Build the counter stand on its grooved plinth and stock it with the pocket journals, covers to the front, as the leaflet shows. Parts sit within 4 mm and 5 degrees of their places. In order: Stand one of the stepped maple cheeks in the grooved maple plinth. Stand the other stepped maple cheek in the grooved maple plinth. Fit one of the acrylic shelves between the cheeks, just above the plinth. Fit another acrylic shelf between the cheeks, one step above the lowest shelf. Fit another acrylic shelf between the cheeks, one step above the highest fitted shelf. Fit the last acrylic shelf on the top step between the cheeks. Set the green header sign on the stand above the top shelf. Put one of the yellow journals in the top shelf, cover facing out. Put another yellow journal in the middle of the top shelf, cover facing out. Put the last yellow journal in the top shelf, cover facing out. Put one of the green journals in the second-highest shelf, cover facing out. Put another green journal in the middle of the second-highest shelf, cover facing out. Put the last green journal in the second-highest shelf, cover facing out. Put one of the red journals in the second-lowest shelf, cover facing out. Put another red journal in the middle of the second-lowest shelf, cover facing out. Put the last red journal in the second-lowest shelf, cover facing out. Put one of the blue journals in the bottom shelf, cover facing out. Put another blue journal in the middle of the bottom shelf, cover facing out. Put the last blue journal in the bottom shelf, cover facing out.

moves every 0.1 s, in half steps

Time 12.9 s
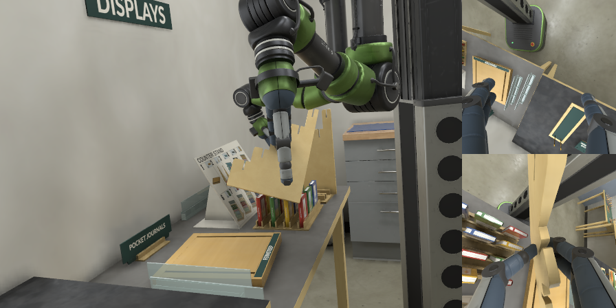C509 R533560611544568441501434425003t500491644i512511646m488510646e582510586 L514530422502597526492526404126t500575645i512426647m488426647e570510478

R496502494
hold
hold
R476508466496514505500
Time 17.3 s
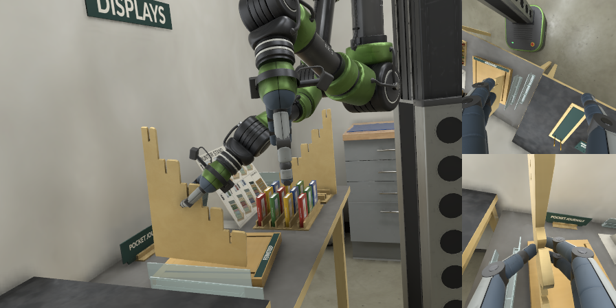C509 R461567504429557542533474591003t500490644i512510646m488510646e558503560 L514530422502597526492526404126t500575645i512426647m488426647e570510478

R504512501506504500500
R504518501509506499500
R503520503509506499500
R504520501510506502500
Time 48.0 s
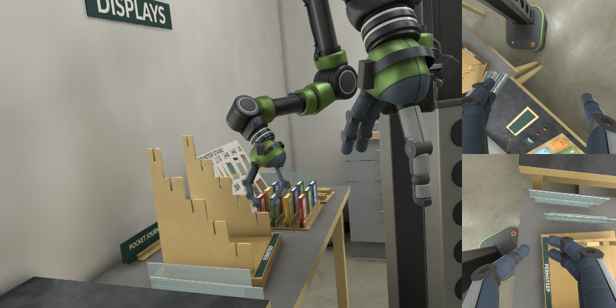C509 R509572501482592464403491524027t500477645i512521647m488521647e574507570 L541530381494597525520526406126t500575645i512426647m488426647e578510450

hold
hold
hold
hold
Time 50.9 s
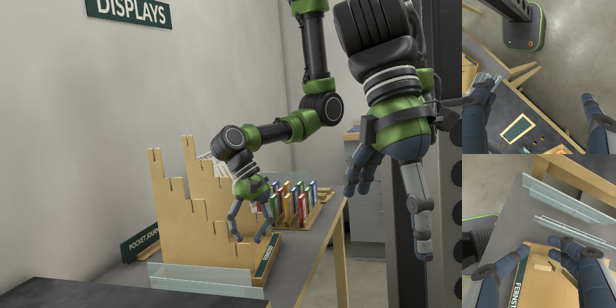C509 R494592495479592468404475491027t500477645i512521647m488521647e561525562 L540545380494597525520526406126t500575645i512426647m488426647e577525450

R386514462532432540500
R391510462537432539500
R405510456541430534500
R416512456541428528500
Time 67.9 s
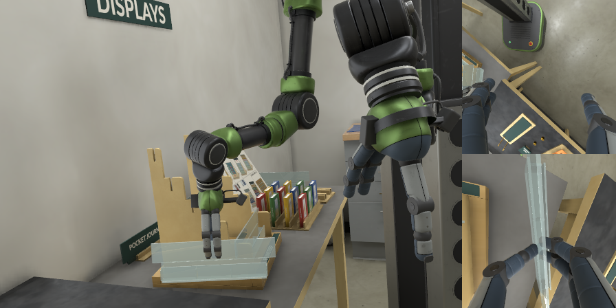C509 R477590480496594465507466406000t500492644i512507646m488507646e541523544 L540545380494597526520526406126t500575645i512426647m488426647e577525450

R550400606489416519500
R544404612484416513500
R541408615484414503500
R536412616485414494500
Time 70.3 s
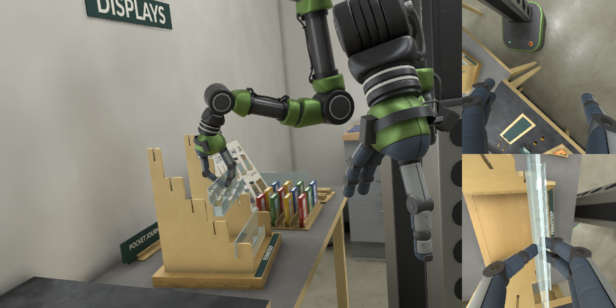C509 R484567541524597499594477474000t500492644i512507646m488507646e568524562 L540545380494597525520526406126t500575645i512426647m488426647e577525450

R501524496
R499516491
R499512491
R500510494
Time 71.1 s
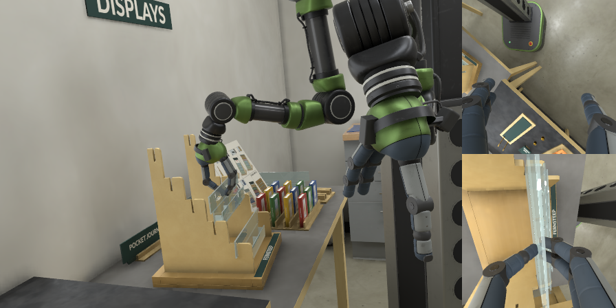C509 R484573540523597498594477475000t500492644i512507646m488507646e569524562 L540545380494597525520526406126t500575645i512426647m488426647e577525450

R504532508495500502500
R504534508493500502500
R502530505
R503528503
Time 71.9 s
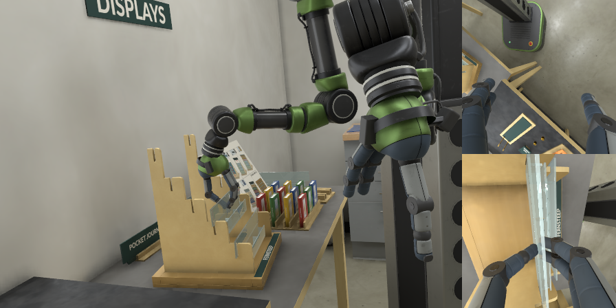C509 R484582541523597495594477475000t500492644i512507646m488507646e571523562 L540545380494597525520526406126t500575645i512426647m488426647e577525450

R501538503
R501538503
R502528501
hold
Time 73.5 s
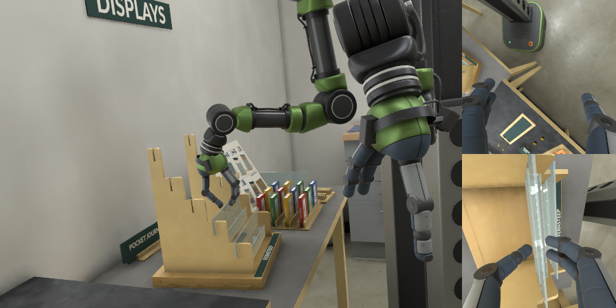C509 R483579541524597496593476473022t500480645i512519646m488519646e570524562 L540545380494597525520526406126t500575645i512426647m488426647e577525450

R515390550515530478500
R526386574513534475500m500501500
R534390593511536476500m500501500
R537406612510538480500
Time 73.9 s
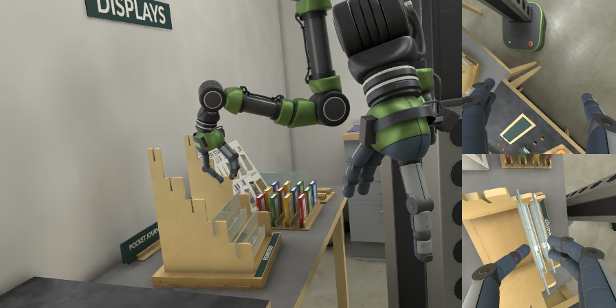C509 R486561551534594498584468456026t500478646i512521646m488521646e565524559 L540545380494597525520526406126t500575645i512426647m488426647e577525450

R539426625506542485500
R537456637503548491500
R532486644503552497500
R529518647502554501500
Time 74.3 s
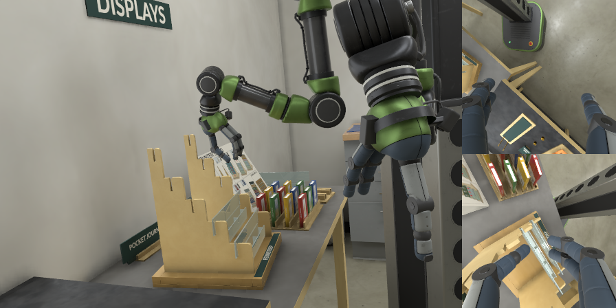C509 R491552571538592490569465437027t500478646i512521646m488521646e563525556 L540545380494597525520526406126t500575645i512426647m488426647e577525450

R527542646502556501500
R528560643501558498500
R530570639498560495500
R537574635495562492500
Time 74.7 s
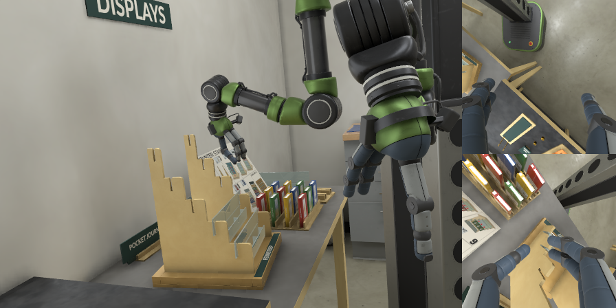C509 R495560593534591478546464419027t500478646i512521646m488521646e559525555 L540545380494597526520526406126t500575645i512426647m488426647e577525450

R545576632495562490500
R560576627501560496500
R574576617512556507500
R585572604528548523500
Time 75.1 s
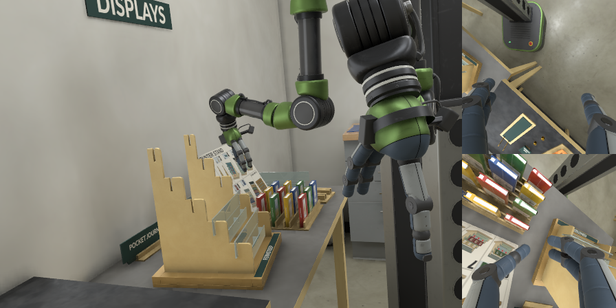C509 R502572613527590467516462409027t500478646i512521646m488521646e554525558 L540545380494597525520526406126t500575645i512426647m488426647e577525450

R590566591543538535500
R579550574546524536500
R562532557543514533500
R537518537530506522500
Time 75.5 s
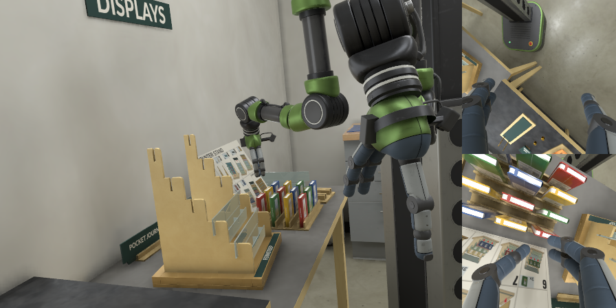C509 R514580626505598483505483402027t500478646i512521646m488521646e561524548 L540545380494597525520526406126t500575645i512426647m488426647e577525450

hold
hold
hold
hold
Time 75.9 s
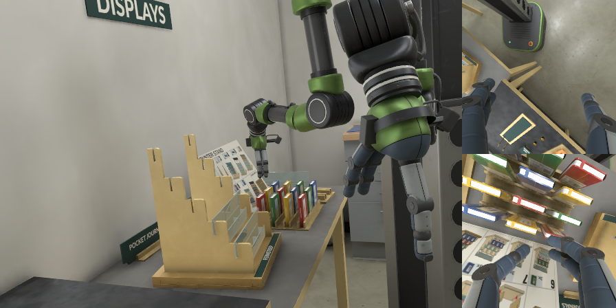C509 R516582629500600491505491401027t500478646i512521646m488521646e563524544 L540545380494597525520526406126t500575645i512426647m488426647e577525450

hold
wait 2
R503500499
hold
hold
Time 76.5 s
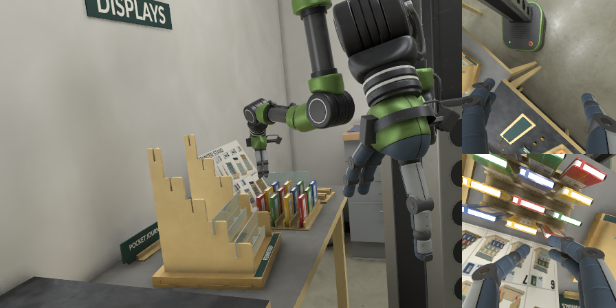C509 R516582628500600491505491401027t500478646i512521646m488521646e563524543 L540545380494597525520526406126t500575645i512426647m488426647e577525450

B499497500
B496490500
R502500501 B492479500
B487468499
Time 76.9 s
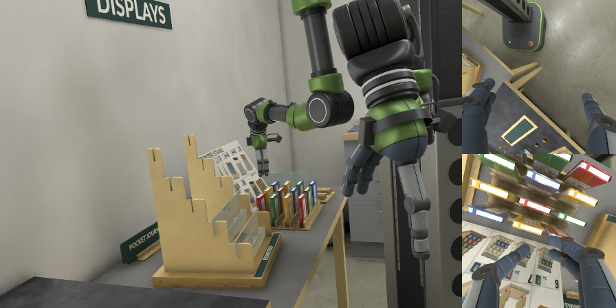C509 R517581633500600492505492400027t500478646i512521646m488521646e564524548 L541546385494596526520527406126t500575645i512426647m488426647e578525454

B483458499
B480450499
B478444500
B476440499
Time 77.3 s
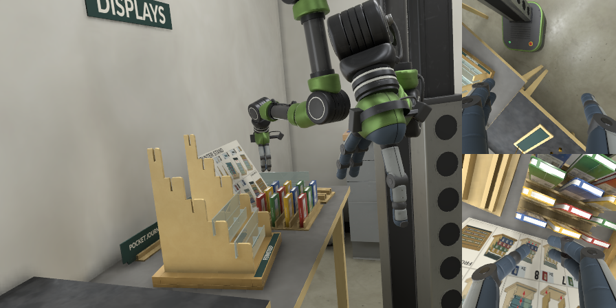C509 R521582655500600491504491401027t500478646i512521646m488521646e568524570 L544545406494597525520526406126t500575645i512426647m488426647e582525476

B475439499
B475439499
B476441500
B478445499
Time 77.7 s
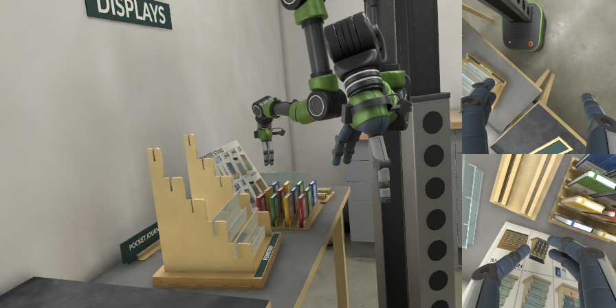C509 R527582686500600491504491401027t500478646i512521646m488521646e573523597 L550545437494597525520526406126t500575645i512426647m488426647e587525504

B481452499
B484460499
B488469500
B492479500
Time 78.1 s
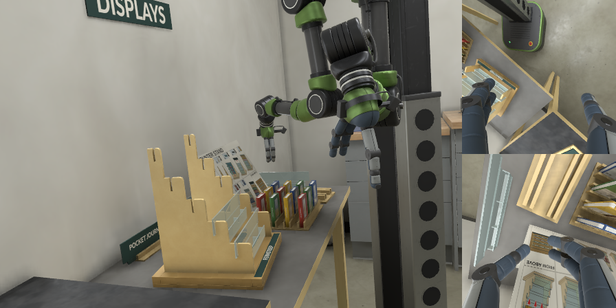C509 R530582703500600490504490401027t500478646i512521646m488521646e577523616 L553545455494597525520526405126t500575645i512426647m488426647e590525523

B496490500
hold
hold
hold
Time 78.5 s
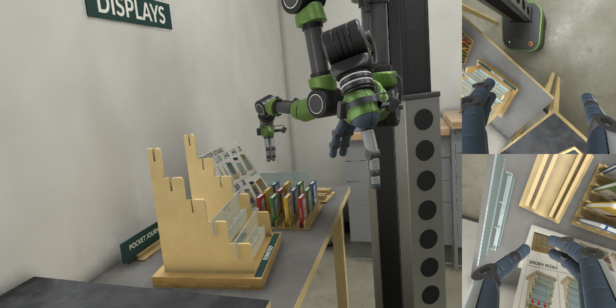C509 R530582704500600491504491400027t500478646i512521646m488521646e577523619 L553546455494597526520526406126t500575645i512426647m488426647e590525525

hold
hold
R508508520500506500500
R515516535502512501500
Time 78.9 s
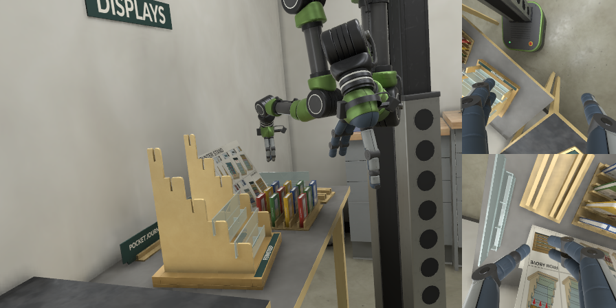C509 R531582705500600491503491400027t500478646i512521646m488521646e577524619 L553545456495597525520526405126t500575645i512426647m488426647e590525525

R523522560503522499500
R530528581503530497500
R536534599503536497500
R541540609505540498500
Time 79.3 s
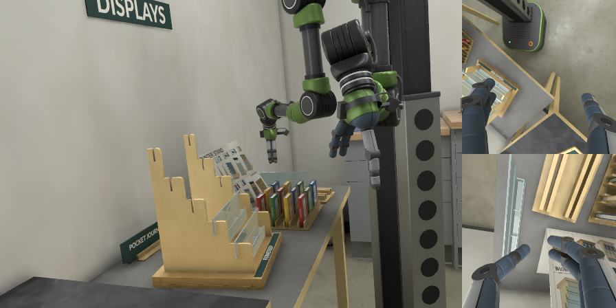C509 R535587718500600492487492401027t500478646i512521646m488521646e572525626 L553545455495597526520526406126t500575645i512426647m488426647e590525525

R542548605504540500500
R538554593504538500500
R528554568504532500500
R519548541504526500500
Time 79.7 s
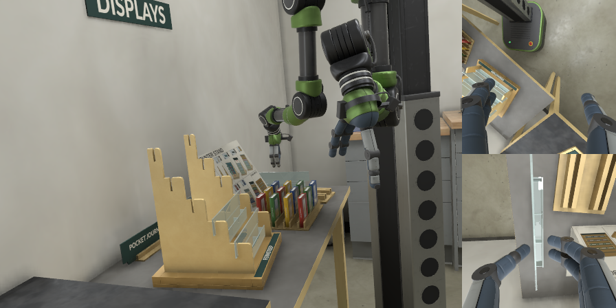C509 R540595732498600494467494406027t500478646i512521646m488521646e566525638 L553545456495597525520526405126t500575645i512426647m488426647e590525525

R509532521
hold
R503506503
hold
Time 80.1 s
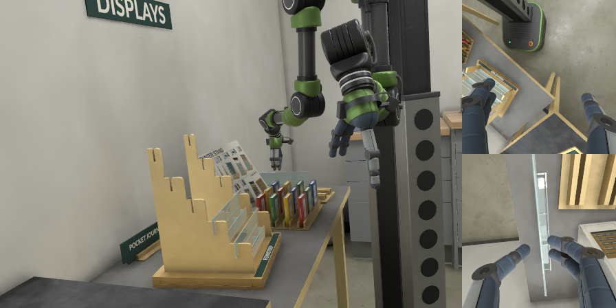C509 R541599733498600495462495408027t500478646i512521646m488521646e565525641 L553545456495597525520526405126t500575645i512426647m488426647e590525525

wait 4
R501498498
hold
hold
hold
R502514494t500504500i500496500m500496500
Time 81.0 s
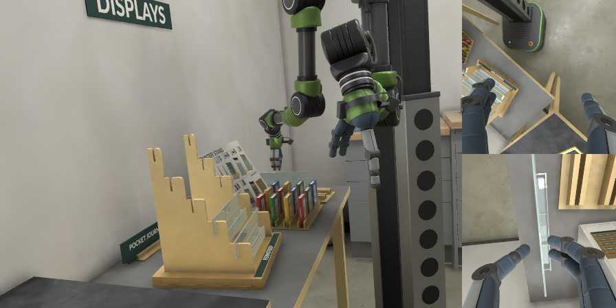C509 R541599733498600496462495407027t500478646i512521646m488521646e565525641 L553545456495597525520526405126t500575645i512426647m488426647e590525525

R502532490502502501500t500505500m500495500
R502552490t500505500i500496500
R502562494t500505500i500496500m500495500
R503558497500500500500t500505500i500496500m500495500
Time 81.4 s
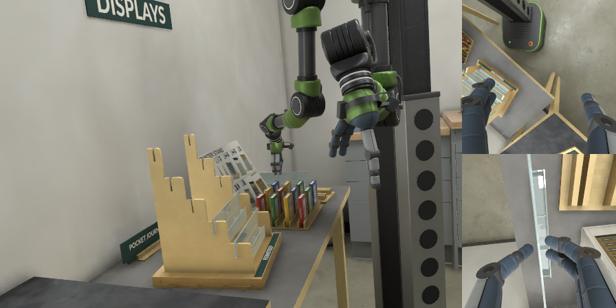C509 R541605732498600496462496408016t500483646i512517646m488516646e565525641 L553545456495597525520526405126t500575645i512426647m488426647e590525525

R503546499t500505500i500496500m500495500
R503528499t500505500i500496500m500495500
Rt500505500i500496500m500495500
Rt500505500i500496500m500495500
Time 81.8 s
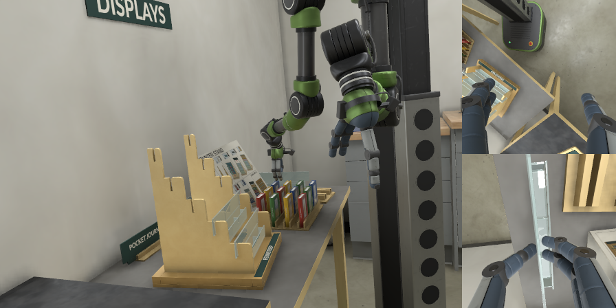C509 R541611732498600496462496408006t500489646i512513646m488511647e564524642 L553545456495597525520526405126t500575645i512426647m488426647e590525525

Rt500501500i500495500m500495500
Rt500499500i500495500m500499500
Ri500495500
Rt500507497i500498499m500496498
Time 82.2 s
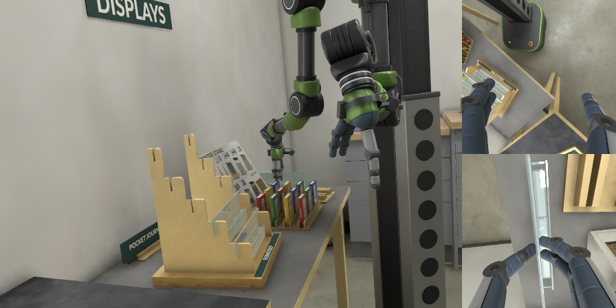C509 R541611732498600496462496408002t500489646i512508647m488508647e564524642 L553545456495597525520526405126t500575645i512426647m488426647e590525525

R502498501t500516493i500493496m500489495
R502480501t500522489i500487493m500484493
R503454499499500504500t500521489i500485493m500483492
R508418495497498509500i500485492
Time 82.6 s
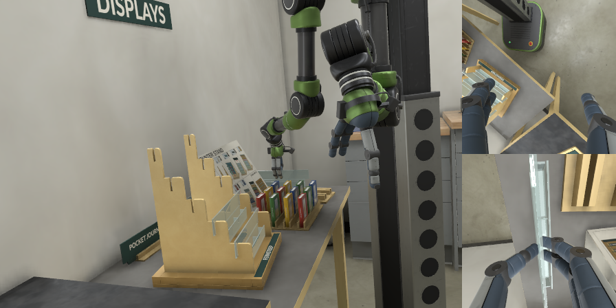C509 R541608732497600496462495408000t500493645i512508646m488508647e565525642 L553545456495597525520526405126t500575645i512426647m488426647e590525525

R516388487494496515500
R521368478492492521500
R523360468489490524500
R518358458487486525500
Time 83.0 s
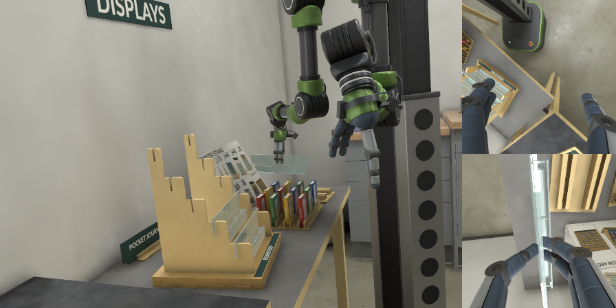C509 R544588728487599491466487407000t500493645i512508646m488508647e568525635 L553545456495597525520526405126t500575645i512426647m488426647e590525525

R509360448485480524500
R496366435485474524500
R481374425484468520500
R464388414484464515500
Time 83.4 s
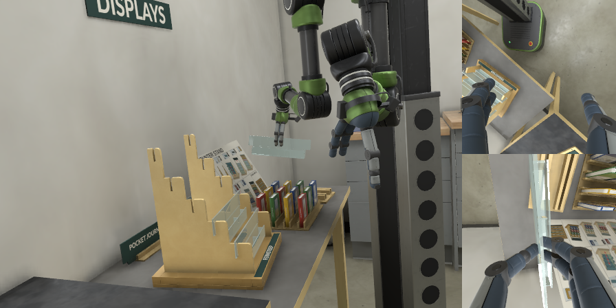C509 R544569720478596483478478405000t500493645i512508646m488508647e569525629 L553545456495597525520526405126t500575645i512426647m488426647e590525525

R447400406486458510500
R433418398487452506500
R422432394489448502500
R412444391490446498500
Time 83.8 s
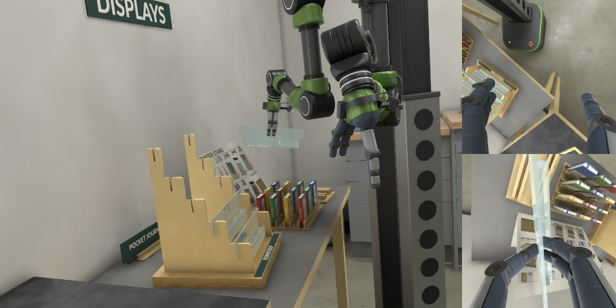C509 R532554702481594470506471405000t500493645i512508646m488508647e570525625 L553545456495597525520526405126t500575645i512426647m488426647e590525525

R407454389492446497500t500518490m500482491
R406462386494444493500
R404468385496444494500
R404474384498444495500
